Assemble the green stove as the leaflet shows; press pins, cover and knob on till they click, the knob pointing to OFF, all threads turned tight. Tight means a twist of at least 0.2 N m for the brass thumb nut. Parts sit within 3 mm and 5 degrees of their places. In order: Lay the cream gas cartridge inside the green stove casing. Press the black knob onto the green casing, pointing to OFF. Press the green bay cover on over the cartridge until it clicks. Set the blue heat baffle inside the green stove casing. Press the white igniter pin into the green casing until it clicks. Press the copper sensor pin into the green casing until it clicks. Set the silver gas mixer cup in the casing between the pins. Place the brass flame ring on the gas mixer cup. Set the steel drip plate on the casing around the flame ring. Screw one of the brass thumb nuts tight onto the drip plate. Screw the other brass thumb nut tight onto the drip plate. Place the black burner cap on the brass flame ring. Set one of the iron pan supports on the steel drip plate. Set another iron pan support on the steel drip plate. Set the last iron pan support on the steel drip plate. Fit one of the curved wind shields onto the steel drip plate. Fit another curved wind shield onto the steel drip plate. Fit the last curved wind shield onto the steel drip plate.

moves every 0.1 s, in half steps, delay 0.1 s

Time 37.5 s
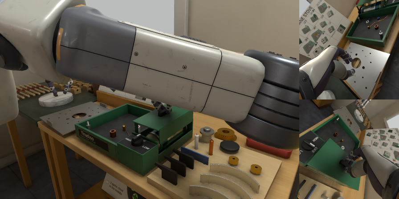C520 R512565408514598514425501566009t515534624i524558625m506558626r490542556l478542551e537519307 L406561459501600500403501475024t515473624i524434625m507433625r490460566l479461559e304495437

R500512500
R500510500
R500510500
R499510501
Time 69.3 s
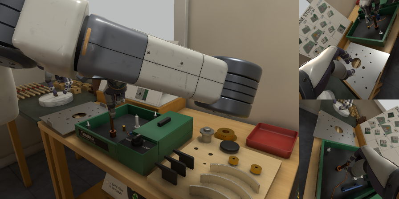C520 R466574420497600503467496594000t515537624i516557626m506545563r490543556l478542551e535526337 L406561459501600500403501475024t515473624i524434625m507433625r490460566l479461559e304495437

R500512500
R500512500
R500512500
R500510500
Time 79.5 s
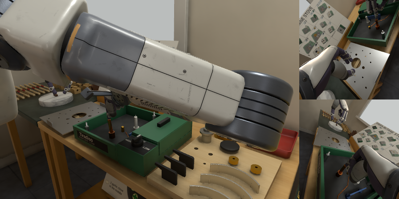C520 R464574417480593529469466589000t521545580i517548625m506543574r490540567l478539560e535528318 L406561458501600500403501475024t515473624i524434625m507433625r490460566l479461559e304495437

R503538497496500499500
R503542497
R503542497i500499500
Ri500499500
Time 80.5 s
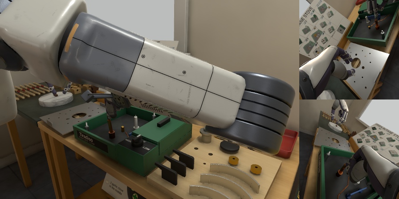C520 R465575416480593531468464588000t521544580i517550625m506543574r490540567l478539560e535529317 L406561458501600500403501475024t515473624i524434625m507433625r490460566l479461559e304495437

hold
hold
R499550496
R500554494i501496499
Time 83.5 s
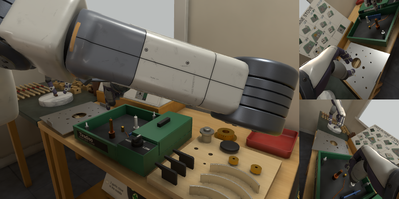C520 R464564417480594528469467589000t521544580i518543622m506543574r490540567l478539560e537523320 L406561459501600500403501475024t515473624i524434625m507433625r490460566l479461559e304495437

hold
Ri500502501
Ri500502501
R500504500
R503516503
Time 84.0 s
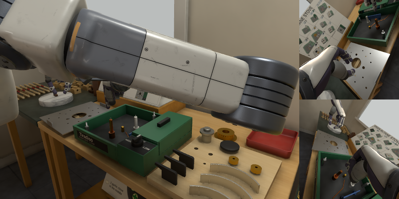C520 R465564417480594528469467589000t521544580i518547624m506543574r490540567l478539560e537523320 L406561459501600500403501475024t515473624i524434625m507433625r490460566l479461559e304495437

R504530504
R506538506
R504536504
R501528504
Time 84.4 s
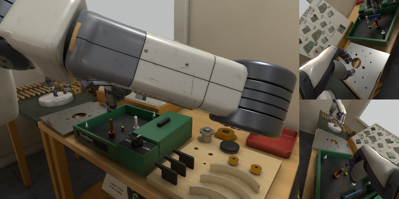C520 R465569418480594528469467589000t521544580i518547624m506543574r490540567l478539560e536526320 L406561459501600500403501475024t515473624i524434625m507433625r490460566l479461559e304495437

R499522501
R500512500
hold
hold
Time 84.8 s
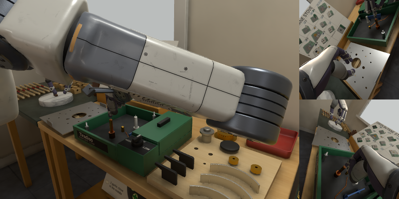C520 R465573418480594528469467589000t521544580i518547624m506543574r490540567l478539560e536527320 L406561459501600500403501475024t515473624i524434625m507433625r490460566l479461559e304495437

hold
R500506500
R501512499
R501514499
R501516499
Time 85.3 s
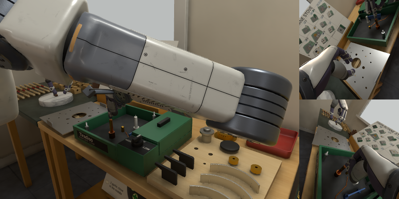C520 R465574418480594528469467589000t521544580i518547624m506543574r490540567l478539560e535528319 L406561459501600500403501475024t515473624i524434625m507433625r490460566l479461559e304495437

R503522500i499501500
R504526499
R506530497
R506534497i499502501
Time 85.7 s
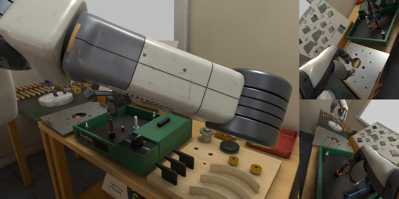C520 R465574418480593529468466588000t521544580i517548624m506543574r490540567l478539560e535528319 L406561458501600500403501475024t515473624i524434625m507433625r490460566l479461559e304495437

hold
hold
Ri500499500
hold
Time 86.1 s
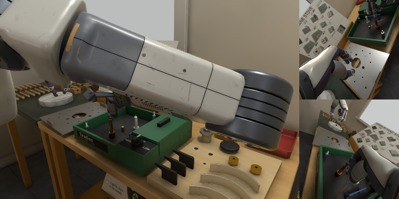C520 R465574417479593530468465588000t521544580i517550625m506543574r490540567l478539560e535528318 L406561458501600500403501475024t515473624i524434625m507433625r490460566l479461559e304495437

Ri500498499
R506534500i500497499
R506538500
R506542497
R507546496i500496499
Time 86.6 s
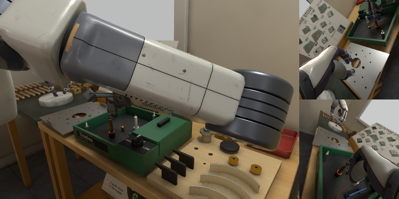C520 R465574417479593530468464588000t521544580i517550625m506543574r490540567l478539560e535528318 L406561458501600500403501475024t515473624i524434625m507433625r490460566l479461559e304495437

R507546496
Ri501494498
R507546499i501495498
Ri500497499
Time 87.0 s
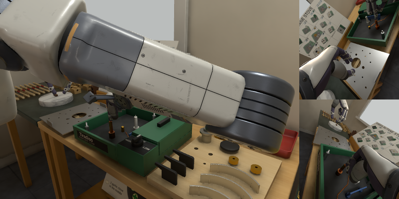C520 R466576417479593531468464588000t521544580i517548624m506543574r490540567l478539560e535529317 L406561458501600500403501475024t515473624i524434625m507433625r490460566l479461559e304495437

hold
R504534499
R503518503
R500500506
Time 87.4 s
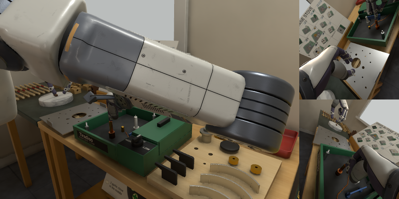C520 R466576417480593530469465588000t521544580i517548624m506543574r490540567l478539560e535528317 L406561458501600500403501475024t515473624i524434625m507433625r490460566l479461559e304495437

R499478507
R496456507
R497442503
R499446501i500501500e511470508
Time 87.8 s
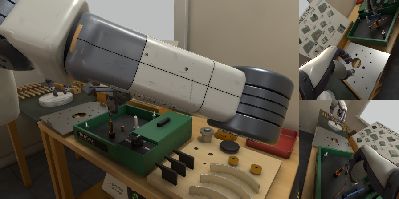C520 R465570418480594528469467589000t521544580i518546624m506543574r490540567l478539560e536527319 L406561459501600500403500475024t515473624i524434625m507433625r490460566l479461559e304495437

R500466500
hold
hold
hold
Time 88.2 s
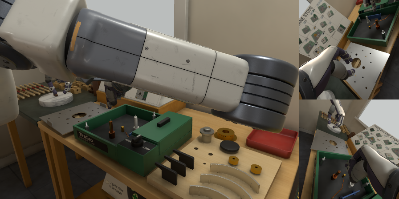C520 R465564418480594528469467589000t521544580i518545623m506543574r490540567l478539560e537523320 L406561459501600500403501475024t515473624i524434625m507433625r490460566l479461559e304495437

hold
Rt500501507i499510503
Rt498493528i497530506
Rt496470543i497548503
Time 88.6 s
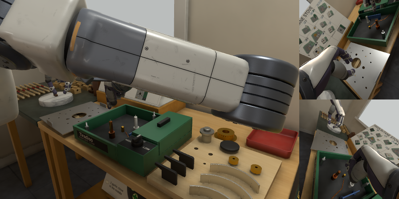C520 R465564418480594528469467589000t521544584i517549625m506543574r490540567l478539560e537523320 L406561459501600500403501475024t515473624i524434625m507433625r490460566l479461559e304495437

Rt494446535i498551498l501500500
Rt496451516i500535495
hold
Rt499489498
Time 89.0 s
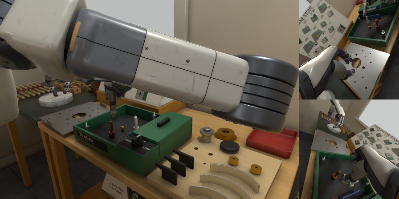C520 R465564418480594528469467589067t515492624i515604624m506543574r490540567l478539560e537523320 L406561459501600500403501475024t515473624i524434625m507433625r490460566l479461559e304495437

Rt500496499
Ri500501500
R507500499t500513501i500487501
R528500497497500497500t500517502i500483502
R551502494494500497500t500516501i500487501
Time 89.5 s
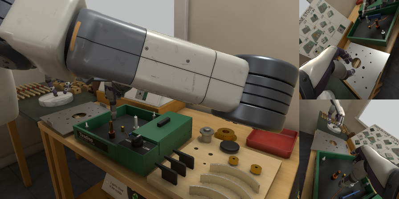C520 R466564418480594528469467589067t515490623i515603625m506543574r490540567l478539560e537523320 L406561459501600500403501475024t515473624i524434625m507433625r490460566l479461559e304495437

R565504491493500496500t500509500i500494500
R572504490493500496500t500511500i500489500m500500499r500500498l501500499
R579504488491500494500t500504500i500496500m500501500r500500499l501500500
R586504489491500494500t500507500i500495500
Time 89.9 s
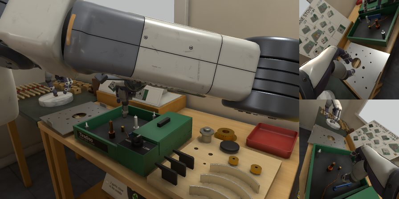C520 R477565416483596524468472590042t515508624i515587626m506543574r490540566l479539560e539516315 L406561459501600500403501475024t515473624i524434625m507433625r490460566l479461559e304495437

R588504488491500494500t500498500i500501500r500500501
R590504488490502493500i500501500
R589504487490500493500t500497500
R589506487490500493500
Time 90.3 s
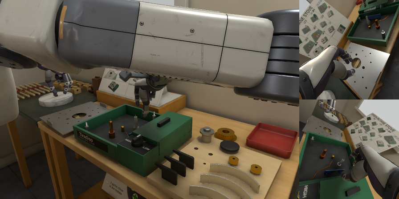C520 R494566414487597518467478592038t515511625i515583626m506544574r490540566l479539560e539509308 L406561459501600500403501475024t515473624i524434625m507433625r490460566l479461559e304495437

R588504488491500494500
R590504488490500493500
R588504488490500493500
R588504488490500493500
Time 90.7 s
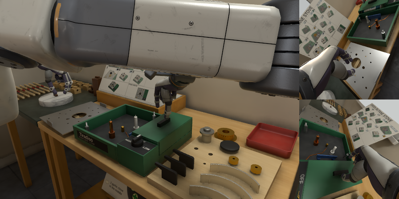C520 R512567411491599512466486593040t515509625i515584626m506544574r490540566l479539560e539506305 L406561459501600500403501475024t515473624i524434625m507433625r490460566l479461559e304495437

R588506488491500494500
R588504488493500493500
R586506487491500492500
R582506488490500493500
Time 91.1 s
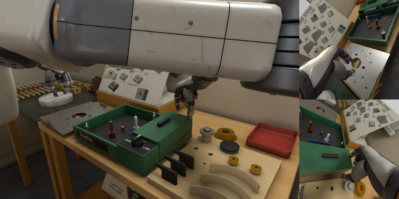C520 R532568409496600506466493594040t515509625i515584626m506544574r490540566l479539560e539506304 L406561459501600500403501475024t515473624i524434625m507433625r490460566l479461559e304495437

R571512491491500494500
R555520492e503500514
R540528494497500497500
R525526497497500497500
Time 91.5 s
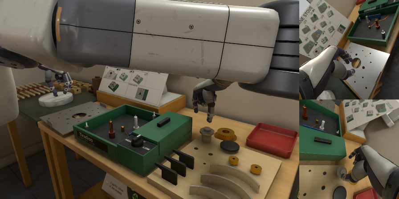C520 R544570407499600501466499594040t515509625i515584626m506544574r490540566l479539560e539507306 L406561459501600500403501475024t515473624i524434625m507433625r490460566l479461559e304495437

R511518497
R504508499
hold
R500500500
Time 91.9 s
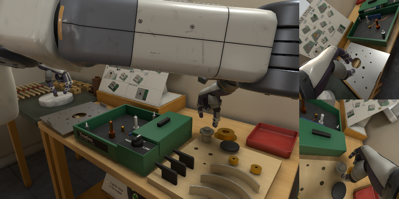C520 R547574406500600500465500594040t515509625i515584626m506544574r490540566l479539560e539507308 L406561459501600500403501475024t515473624i524434625m507433625r490460566l479461559e304495437

hold
R500516500
R500538500
R499552499
R500550500
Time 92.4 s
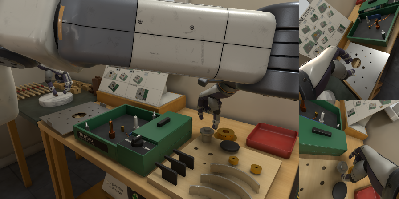C520 R547577406500600500466500594040t515509625i515584626m506544574r490540566l479539560e539508308 L406561459501600500403501475024t515473624i524434625m507433625r490460566l479461559e304495437

R500534500
hold
R500504500
hold
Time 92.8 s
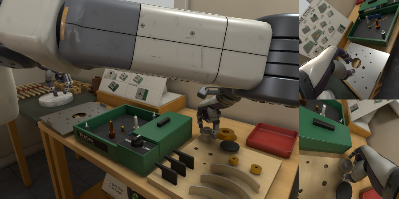C520 R547584406500600500466500594040t515509625i515584626m506544574r490540566l479539560e539511310 L406561459501600500403501475024t515473624i524434625m507433625r490460566l479461559e304495437

R500500500
Rt500504500i500496500
hold
Rt500504500i500496500
Rt500504500i500495500
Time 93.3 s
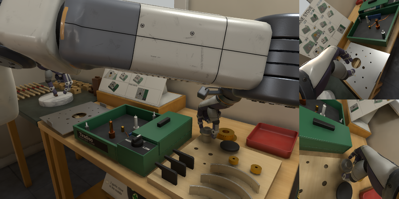C520 R547584406500600500466500594034t515513625i515581626m506544574r490540566l479539560e539511310 L406561459501600500403501475024t515473624i524434625m507433625r490460566l479461559e304495437

Ri500495500
Rt500503500i500495500
Rt500504500i500494500
Rt500504500i500499500
Rt500505499i500494499r500500499
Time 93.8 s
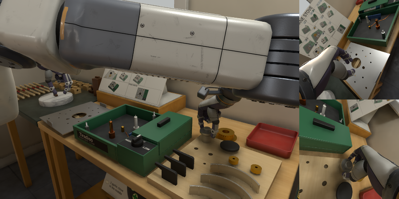C520 R547584406500600500466500594029t515516625i515575626m506544574r490540566l479539560e539511310 L406561459501600500403501475024t515473624i524434625m507433625r490460566l479461559e304495437

Rt501513498i501487497m500500497r500500497l500500498
Rt501520496i502479495
Rm500500497r500500497l501500497
Rt501521496i503479495m500500497r500500497l501501497
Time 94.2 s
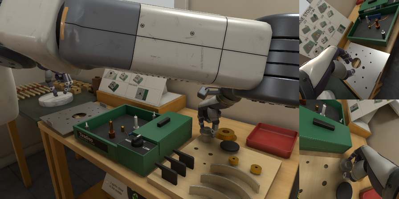C520 R547584406500600500466500594027t515517624i515574625m506544571r490540564l479539557e539511310 L406561459501600500403501475024t515473624i524434625m507433625r490460566l479461559e304495437

Rm500500497r500500497
R500490500m500500497r500500497l500500498
R500462500m500500497r500500497l500500498
R499430501
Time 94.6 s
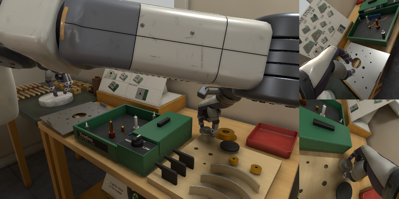C520 R547583406500600500466500594027t515517624i515573625m507544568r490540561l479539555e539511310 L406561459501600500403501475024t515473624i524434625m507433625r490460566l479461559e304495437

R492398503m500500497r500501497l500501498
R469390509500498500500
R429414520m500500497l500501498
R390450535
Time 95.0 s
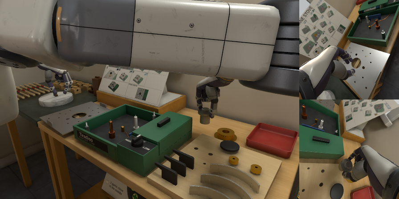C520 R544564407500600500465500594027t515517624i516573625m507544565r490541558l479540552e539506307 L406561459501600500403501475024t515473624i524434625m507433625r490460566l479461559e304495437

R367480544m500501498r500501499l500501499e504504530
R363492548500500500500e506508545
R360500545e506510557
R359500546t503521495r499501499
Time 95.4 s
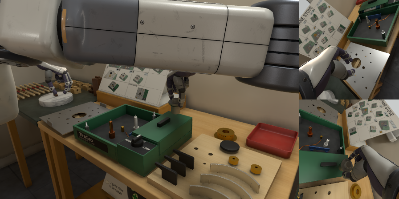C520 R518560415501600500465500594027t515517624i516573625m507545563r490542557l478541551e540506311 L406562459500600500403500475024t515473624i524434625m507433625r490460566l479461559e304495437

R360498545
R360500545
R360504545
R370516541
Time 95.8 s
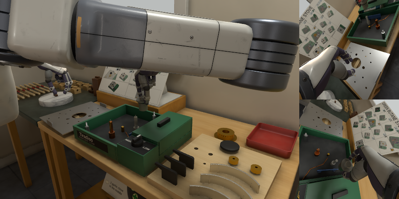C520 R491560424501600500465500594027t516517624i516573625m507545563r490542556l478541551e540510327 L406561459500600500403500475024t515473624i524434625m507433625r490460566l479461559e304495437

R401546532
R439574519
R476584507
R493570501e492526503
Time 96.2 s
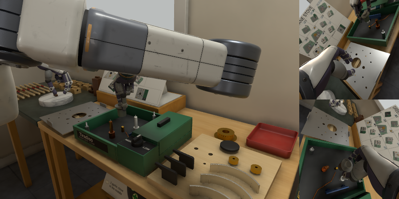C520 R473570429500600499465501594027t516517624i516573625m507545563r490542556l478541551e536519343 L406561459501600500403501475024t515473624i524434625m507433625r490460566l479461559e304495437

R501540499
hold
R500502500t501521496r500501500
hold
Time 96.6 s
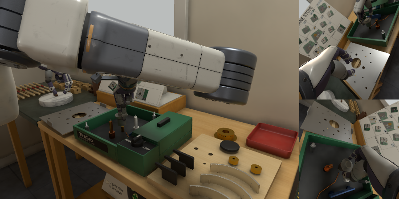C520 R473577429500600500465500594027t516517624i516573625m507545563r490542556l478541551e535522343 L406561459501600500403501475024t515473624i524434625m507433625r490460566l479461559e304495437

hold
R500502500
R503506500
R503510500
R503512500
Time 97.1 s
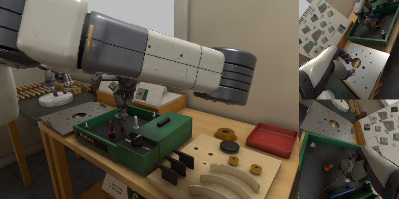C520 R473578429500600500465500594027t516517624i516573625m507545563r490543556l478541551e534522343 L406561459501600500403501475024t515473624i524434625m507433625r490460566l479461559e304495437

R500512500
R500512500
R500512500
R500512500
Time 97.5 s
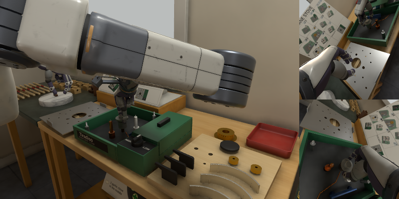C520 R474581429500600500465500594027t516517624i516573625m507545563r490543556l478541551e534523343 L406561459501600500403501475024t515473624i524434625m507433625r490460566l479461559e304495437

R500512500
R500512500
R500512500
R500512500
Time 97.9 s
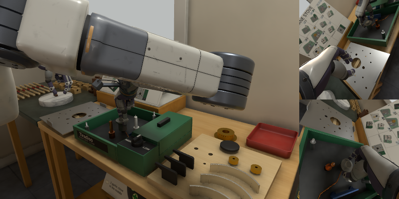C520 R474583429500600500465500594027t516517624i516573625m507545563r490543556l478541551e534524343 L406561459501600500403501475024t515473624i524434625m507433625r490460566l479461559e304495437

R500510500
R500510500
R500508500
hold
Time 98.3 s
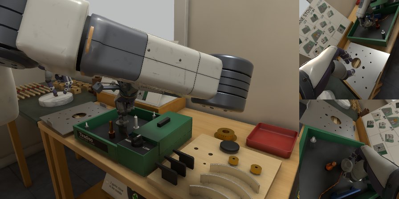C520 R473585429500600500465500594027t516517624i516573625m507545563r490543556l478541551e533526342 L406561459501600500403501475024t515473624i524434625m507433625r490460566l479461559e304495437

hold
Rt500515497i501486497
R500500500t500504500i500496500
Rt500499500i500501500
R500494500t500497500i500503500
R500476500t500495500i500505500m500500501
R500452500t500486500i500515500m500499505r500500503l500499504
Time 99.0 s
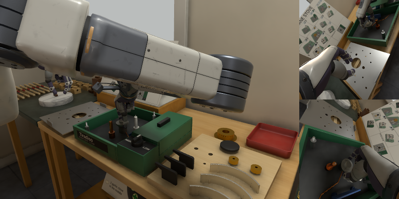C520 R473585429500600500465500594030t515515624i515576625m507545563r490543556l478541551e533526343 L406561459501600500403501475024t515473624i524434625m507433625r490460566l479461559e304495437

R504424501t500489500i500513500m500499506r500500504l500499503
R513408498t500493500m500500506r500499504l501498506
R552420495t500499500i500502500m500500506r500496505
R595448489m500499505r500497504l500500503
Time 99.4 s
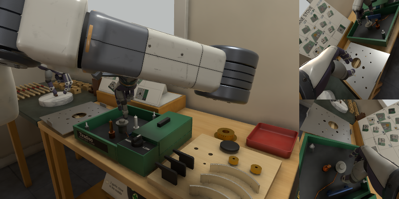C520 R474572429500600500465500594048t515504624i515589625m506544569r490543560l478540555e535520342 L406561459501600500403501475024t515473624i524434625m507433625r490460566l479461559e304495437

R626476486r500498503l500500502e522460426
R636492485r500500502l500500502e516466429
R640500486m500500501e511472438
R640500486r500501502
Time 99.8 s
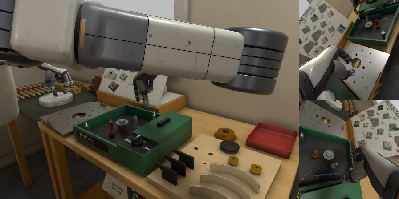C520 R496565427500600500465500594047t515504624i515589626m507543573r490539564l478539559e539512330 L406561459501600500403501475024t515473624i524434625m507433625r490460566l479461559e304495437

R638500485
R638500485
R638502485
R640500486
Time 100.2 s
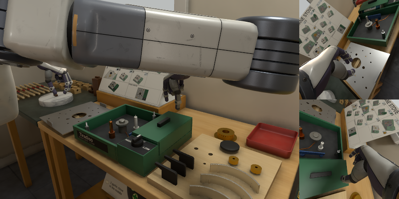C520 R526565424500600500465500594047t515504624i515589626m506543574r490540566l478539560e540510321 L406561459501600500403501475024t515473624i524434625m507433625r490460566l479461559e304495437

R638502485
R637502486
R631508486e499504530
R622522488e496508538
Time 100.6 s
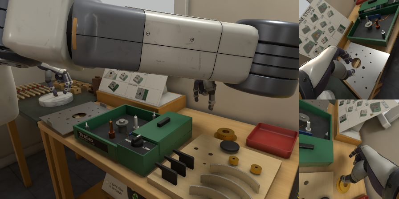C520 R550565422500600500465500594047t515504624i515589626m506543574r490540566l478539560e540511322 L406561459501600500403501475024t515473624i524434625m507433625r490460566l479461559e304495437

R588550491e495518540
R547578495499502499500
R517584500
R506572500
